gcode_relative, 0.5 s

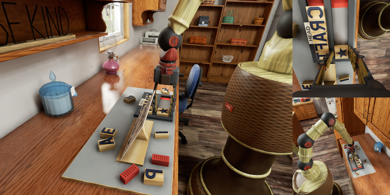R 537 68 47, -1 -1 -100, -97 23 1, 56. Camera 657 652 396, -7 -89 -45, -100 6 4

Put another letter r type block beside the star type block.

G91 G1 X9.2 Y-9.0 Z26.4 A-0.1 B-0.1 C-9.5 S64.0
